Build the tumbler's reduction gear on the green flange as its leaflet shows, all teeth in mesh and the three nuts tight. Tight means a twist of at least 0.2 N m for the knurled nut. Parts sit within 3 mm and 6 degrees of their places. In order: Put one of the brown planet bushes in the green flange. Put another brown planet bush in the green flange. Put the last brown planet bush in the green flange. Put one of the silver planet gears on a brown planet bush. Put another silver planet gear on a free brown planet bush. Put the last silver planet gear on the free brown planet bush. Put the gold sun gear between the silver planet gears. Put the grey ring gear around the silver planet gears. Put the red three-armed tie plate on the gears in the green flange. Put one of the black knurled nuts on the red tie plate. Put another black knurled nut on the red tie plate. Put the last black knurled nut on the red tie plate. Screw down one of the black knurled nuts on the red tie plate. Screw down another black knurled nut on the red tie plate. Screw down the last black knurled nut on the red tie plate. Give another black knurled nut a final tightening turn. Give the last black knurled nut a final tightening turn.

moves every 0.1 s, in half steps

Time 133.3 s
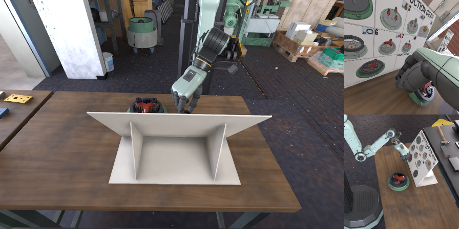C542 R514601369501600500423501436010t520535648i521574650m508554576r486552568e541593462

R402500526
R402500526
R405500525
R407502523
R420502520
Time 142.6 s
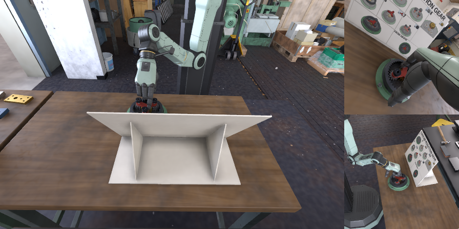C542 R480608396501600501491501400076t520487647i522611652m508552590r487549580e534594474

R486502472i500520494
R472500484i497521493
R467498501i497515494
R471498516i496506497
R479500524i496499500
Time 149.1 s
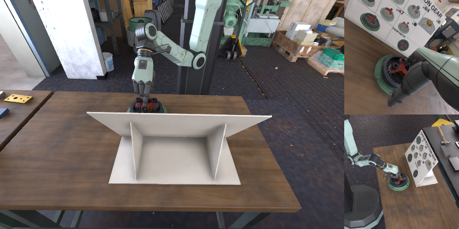C542 R477608401500600500491500400081t520487647i518620650m508552590r487549580e534594475

R521500481i503500500
R515500474i501505499
R507500473i501509497
R503500482i501515496
R500500489i501519494
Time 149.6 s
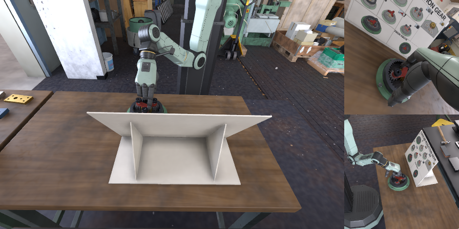C542 R481608397500600501491501400076t520487647i520611652m508552590r487549580e534594474

Ri500522493
Ri500524492
Ri499525491
R501494492i498525490
R509488493i497514493
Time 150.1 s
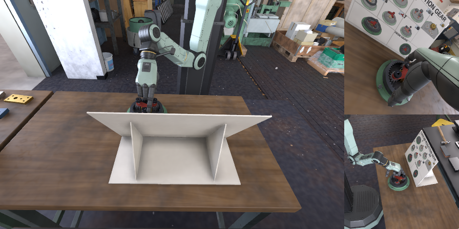C542 R481608396500600501492501400088t520487647i520636644m508552590r487549580e534594474

R512478498i498498501
R506470501i500491504
R502476501i500490504
Ri500493503
hold
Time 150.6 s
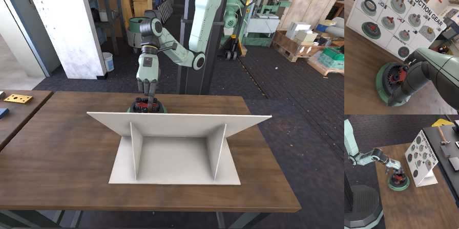C542 R483603396500600500491500400083t520487647i520626648m508552590r487549580e533594473

hold
R503498519
R507498535
R508506543499498502500
R506518542
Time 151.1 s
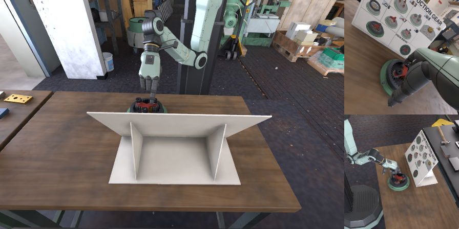C542 R484604403499600500492500400083t520487647i519625648m508552590r487549580e537595476

R504528526
R501528507
R500518500
hold
hold
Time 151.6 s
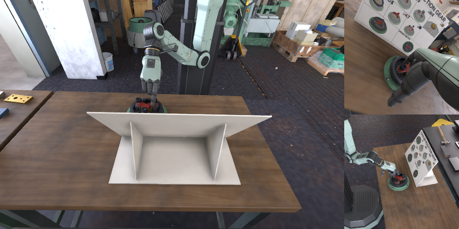C542 R484608405500600500492500400083t520487647i519625648m508552590r487549580e541595480

hold
R495500522
R488500543501502498500
R488500543
R495500537i501491504
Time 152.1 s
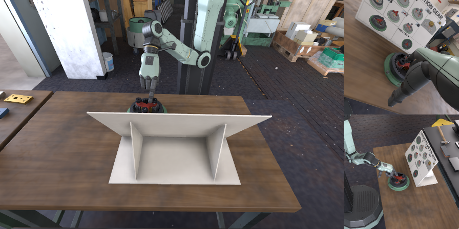C542 R482608412500600500491500400087t520487647i517633645m508552590r487549580e542595481

R504502532i503488505
R513502525i504488505
R520502515
R520500504500498500500i501500500
R520500493i500504499
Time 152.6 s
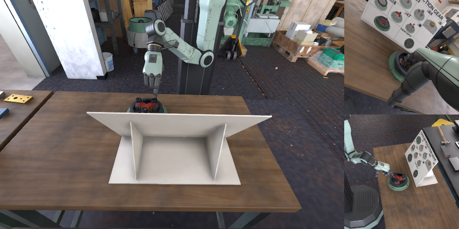C542 R486608417500600500491500400080t520487647i520620650m508552590r487549580e547595483

R522500483i499505498
R517500475
R512500468i500508498
R499502467i500513496
R486502468i499515495
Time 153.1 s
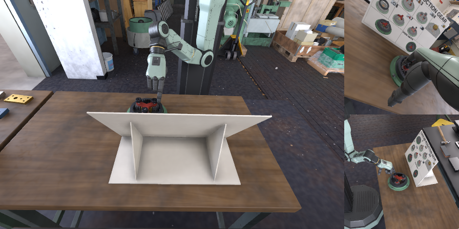C542 R489608410501600500492500400081t520487647i522621650m508552590r487549580e546595484

R475500483i497511496
R470500500i496510496
R470500513
R475498522i495500499
R484500528i496495502
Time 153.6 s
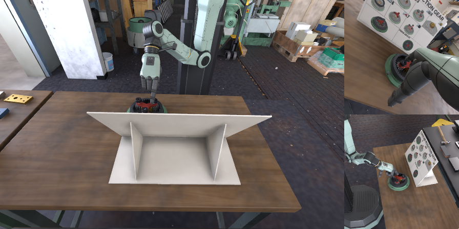C542 R483608411500600499492499400089t520487647i519637643m508552590r487549580e542595481

R492502529i497490504
R502502527i499487505
R509502524i502486506
R516502518i504487505
R522502509i504492503
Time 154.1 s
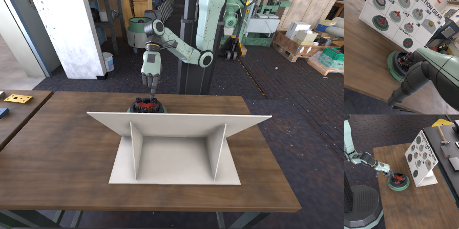C542 R484608417500600499491499400082t520487647i517622649m508552590r487549580e546595483

R526502496i505495502
R522500483i502502500
R515500474i501505499
R509500469i500508498
R499500467i500512496
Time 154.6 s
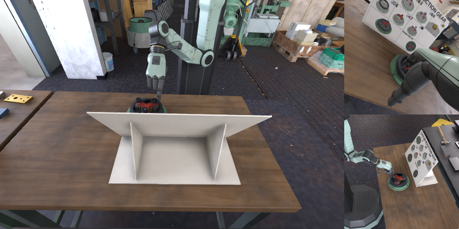C542 R489608412501600500492500400078t520487647i522616651m508552590r487549580e547595484

R487500470i499515495
R475500483i497512495
R470500500i496511495
R470498513i495508496
R473498523
